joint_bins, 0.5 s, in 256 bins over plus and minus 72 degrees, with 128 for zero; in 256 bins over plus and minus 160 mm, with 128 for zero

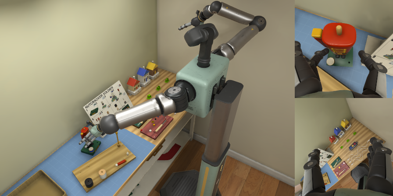R joints 48 124 -11 129 -71 20 -101, 402 -481 629, 63 -11 -77, -58 -73 -36, 126, tips 0 -75 145, 23 74 147, 0 74 147, -23 74 147. L joints 77 57 -119 91 -14 -40 -145, 649 413 135, 67 21 -71, 30 -95 0, 79, tips 0 49 145, 23 -103 129, 0 -47 146, -23 -100 132. Torso joints 935. Base. Camera -372 1019 1366, 48 -60 -64, -80 -60 -4

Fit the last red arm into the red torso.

128 128 128 128 128 128 128 255 128 128 128 128 128 128 128 128 128 128 128 128 130 142 124 142 135 125 120 159 128 128 128 128 128 128 128 128 128 128 128 128 128 128 128 128
